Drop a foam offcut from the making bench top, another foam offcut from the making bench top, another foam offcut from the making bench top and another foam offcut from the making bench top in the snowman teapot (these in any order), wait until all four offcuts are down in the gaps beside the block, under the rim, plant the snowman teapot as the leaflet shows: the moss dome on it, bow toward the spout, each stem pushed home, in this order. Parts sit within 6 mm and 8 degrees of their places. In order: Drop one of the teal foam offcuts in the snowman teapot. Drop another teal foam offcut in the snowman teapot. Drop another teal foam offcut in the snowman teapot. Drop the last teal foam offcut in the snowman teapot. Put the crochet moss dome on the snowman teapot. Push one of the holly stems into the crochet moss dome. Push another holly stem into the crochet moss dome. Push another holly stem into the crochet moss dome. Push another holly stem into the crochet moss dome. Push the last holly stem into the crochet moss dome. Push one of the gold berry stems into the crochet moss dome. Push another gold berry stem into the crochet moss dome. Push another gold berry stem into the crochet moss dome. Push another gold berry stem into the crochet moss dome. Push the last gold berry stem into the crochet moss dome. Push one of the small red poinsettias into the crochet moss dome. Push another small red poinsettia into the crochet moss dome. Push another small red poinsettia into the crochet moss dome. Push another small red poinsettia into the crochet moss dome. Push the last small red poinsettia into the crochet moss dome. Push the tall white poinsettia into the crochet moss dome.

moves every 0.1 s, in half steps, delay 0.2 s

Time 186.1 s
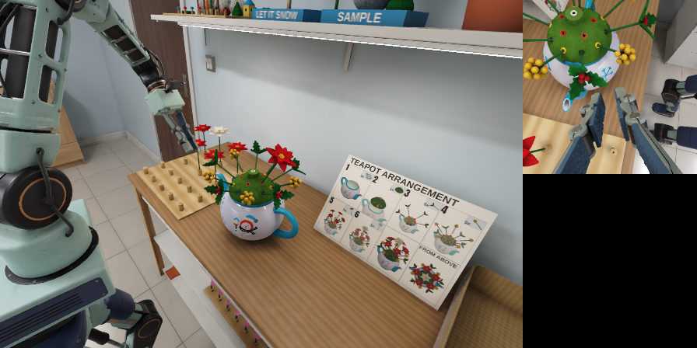C532 R442589438549580465466481408017e409488386

R404546571504472505500
R419550579505472502500
R433558589506472500500
R452564595510474499500
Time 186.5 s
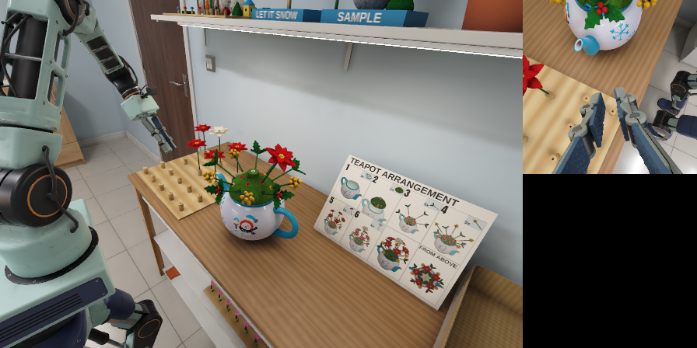C532 R421598453554581477487481403017e402493395

R471570601511476496500e480560560
R493570602513478494500e486566558
R511574604514478493500
R529572602514482491500
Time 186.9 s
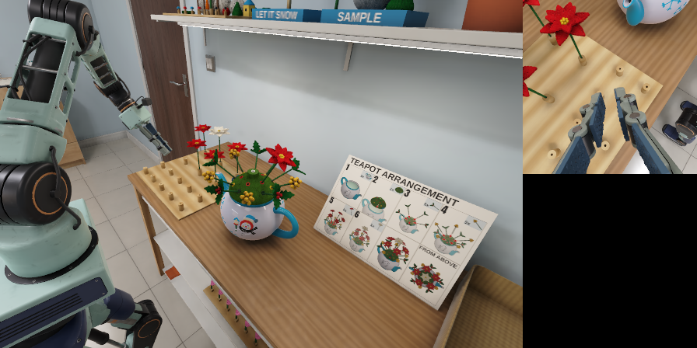C532 R412612474559580492505487401017e396505409

R544570601514484491500
R552566594514486491500
R555556580514488491500
R544542561512492492500
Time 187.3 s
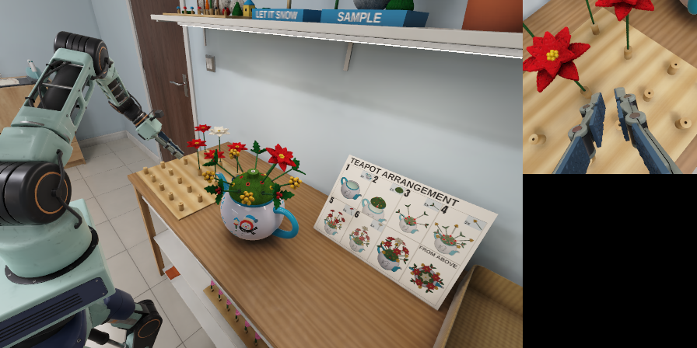C532 R418628496564576506516494402017e393522420

R531528540508494493500
R520514523505496496500
R512504511504498499500
hold
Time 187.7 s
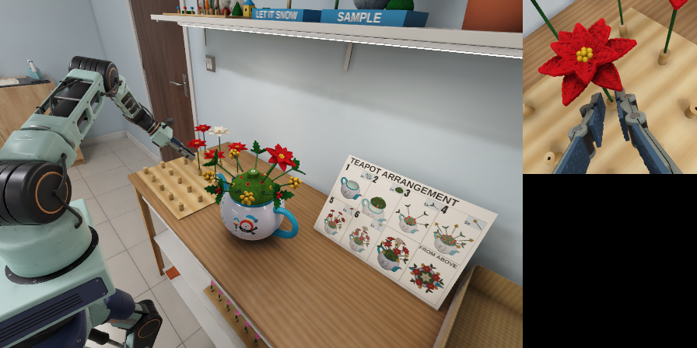C532 R426636507568572514521499402017e393536426

hold
hold
hold
hold
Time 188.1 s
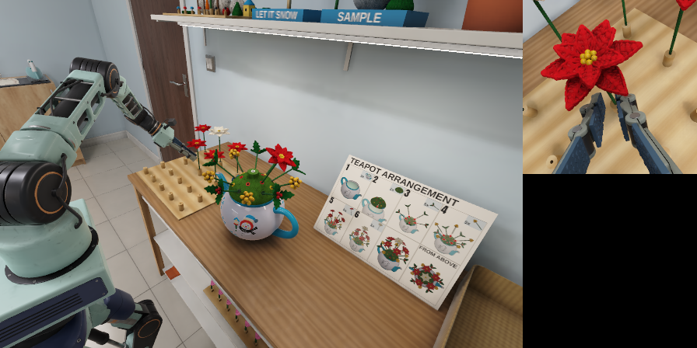C532 R426636508568572515522500402017e393536426

R502500499
hold
R502500499
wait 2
R504504501
R509510501
R517518505
R522524507
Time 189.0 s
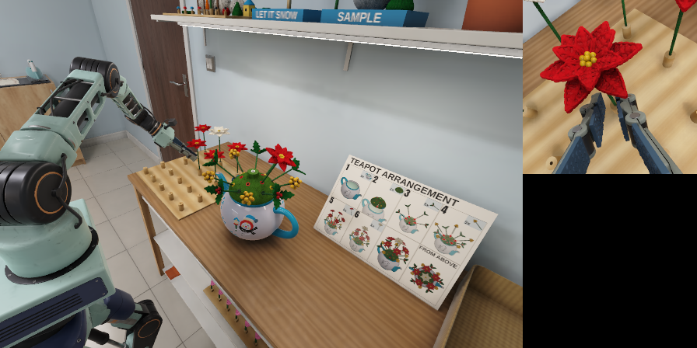C532 R427637508568572515522500402017e394536426

R524528509
R523526505
R517518505
R510512503
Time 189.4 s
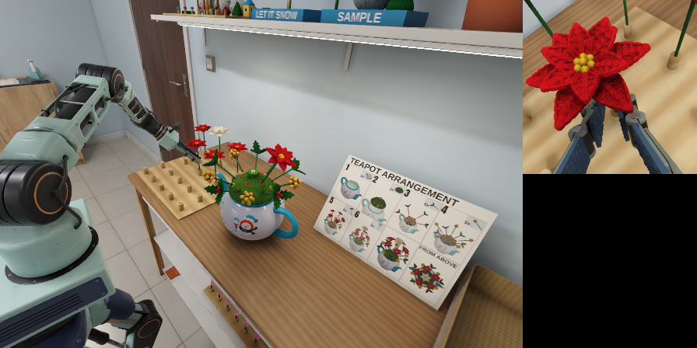C532 R431642509568572515521500402017e395541428

R504506501
hold
R500500500
hold
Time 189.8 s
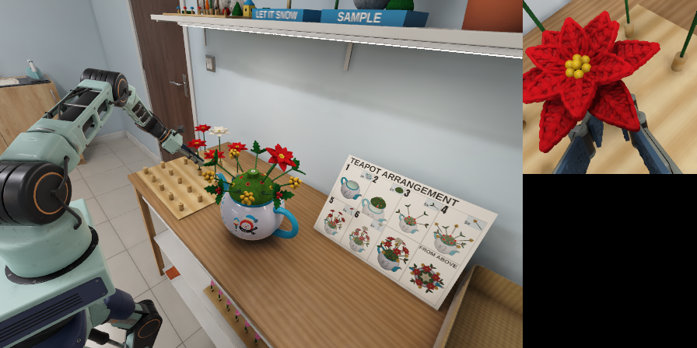C532 R434645510568572515522500402017e396543429

hold
hold
hold
R498500501
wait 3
R500500500500500500483
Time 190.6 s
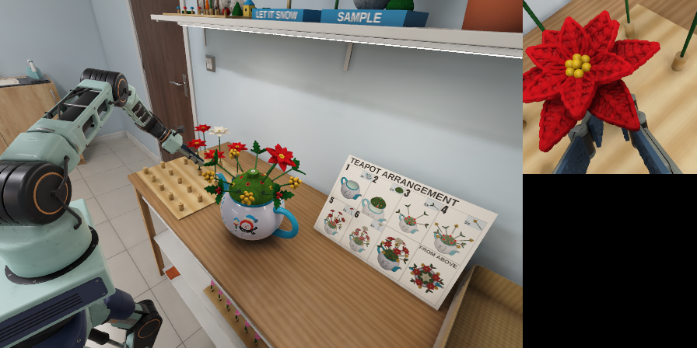C532 R434645510568572515522500402017e396543429

hold
hold
hold
hold
hold
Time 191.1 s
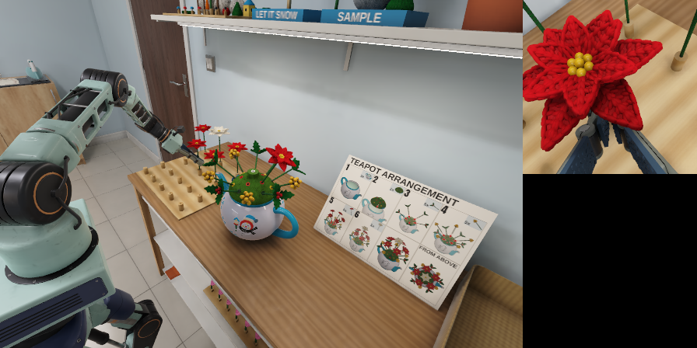C532 R434645509568572515522500402003e396543429

R501490502
R501474502
R501448502e511464490
R500422500
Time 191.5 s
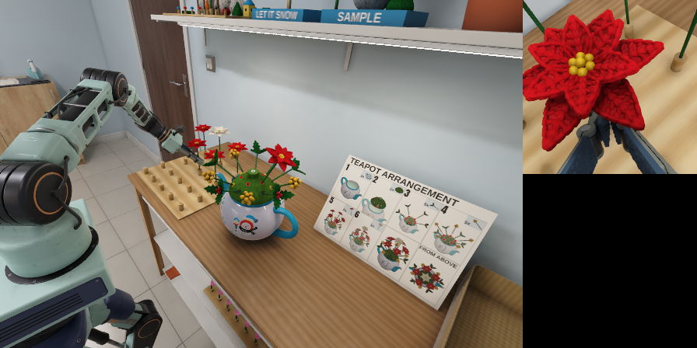C532 R434643510568572515522499402002e396543428

R500416500
R497432499
R500462500
R502484499
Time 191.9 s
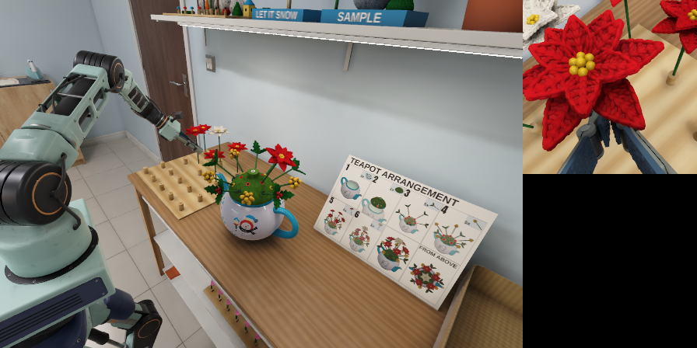C532 R434628510568572516522500402002e398532425

hold
R500500500
hold
R502494495503502501500
R509482489506506506500
